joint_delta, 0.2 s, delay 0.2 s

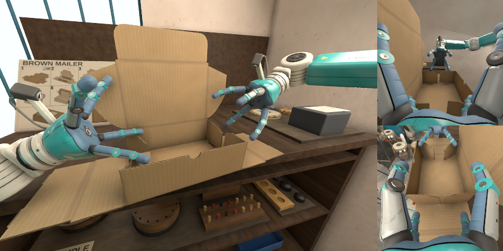R joints 61 53 -52 80 -47 73 -124, 493 -150 109, -23 83 -50, 77 -16 -61, 126, tips 0 -71 123, 71 0 123, 0 71 123, -71 0 124. L joints 11 24 -18 109 -51 43 -133, 421 83 137, 27 -90 35, -74 4 67, 126, tips 0 94 108, 94 0 110, 0 -93 112, -92 0 113. Torso joints 334. Base. Head -5 21. Camera 170 -8 204, 93 -7 -35, -8 -100 0

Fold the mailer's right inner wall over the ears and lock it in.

R482536478482479442602475t500514500i487500499m500487499r513500499 L495506501490496507495500i500500499m500489483r487500482
